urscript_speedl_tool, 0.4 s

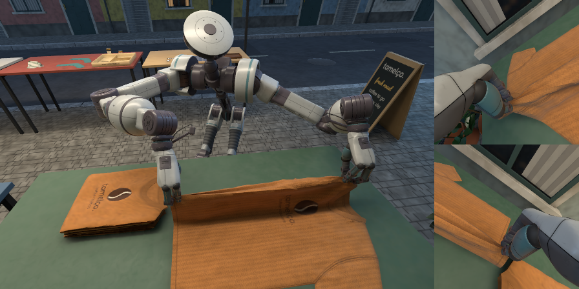R -148 554 452, 0 100 0, 13 0 -99, 0, tips 20 44 154, 30 62 155, 5 63 154. L 462 552 529, 0 100 0, -12 0 99, 1, tips 21 -41 153, 31 -61 154, 6 -63 154. Base. Camera 690, -1 60 80, 100 2 0

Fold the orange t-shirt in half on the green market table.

speedl(in_tool([0.001, 0.019, -0.023, 0.00, 0.00, 0.00]), a=5) # right
rq_move(255) # right
set_thumb([0.000, 0.000, 0.000]) # right
set_index([0.000, 0.000, 0.000]) # right
set_middle([0.000, 0.000, 0.000]) # right
speedl(in_tool([-0.001, -0.022, -0.022, 0.00, 0.00, 0.00]), a=5) # left
rq_move(255) # left
set_thumb([0.000, 0.000, 0.000]) # left
set_index([0.000, 0.000, 0.000]) # left
set_middle([0.000, 0.000, 0.000]) # left
set_base([0.000, 0.000, 0.000])
